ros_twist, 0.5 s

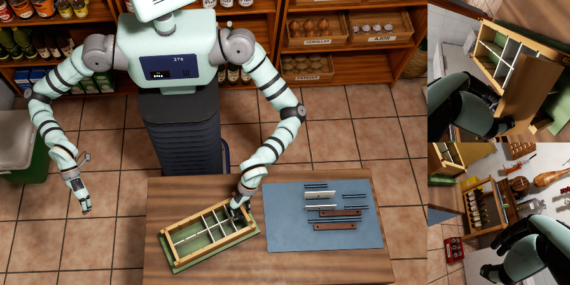R 475 -320 203, 39 -16 -91, 79 56 24, 24, tips 13 21 105, 18 57 105, 3 57 105. L 510 228 156, 31 35 -88, -41 89 21, 7, tips 13 -28 104, 18 -48 105, 4 -48 105. Base. Camera 910 164 1487, -45 -2 -89, 4 100 -4

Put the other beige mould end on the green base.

right_twist: {linear: {x: 0.000, y: 0.000, z: 0.000}, angular: {x: 0.00, y: 0.00, z: 0.00}}
right_gripper: {position: 0.024}
right_thumb: {thumb_x: 0.000, thumb_y: 0.000, thumb_z: 0.000}
right_index: {index_x: 0.000, index_y: 0.000, index_z: 0.000}
right_middle: {middle_x: 0.000, middle_y: 0.000, middle_z: 0.000}
left_twist: {linear: {x: -0.001, y: -0.002, z: -0.035}, angular: {x: 0.03, y: -0.02, z: -0.07}}
left_gripper: {position: 0.000}
left_thumb: {thumb_x: 0.000, thumb_y: 0.000, thumb_z: 0.000}
left_index: {index_x: 0.000, index_y: 0.000, index_z: 0.000}
left_middle: {middle_x: 0.000, middle_y: 0.000, middle_z: 0.000}
cmd_vel: {linear: {x: 0.000, y: 0.000}, angular: {z: 0.000}}
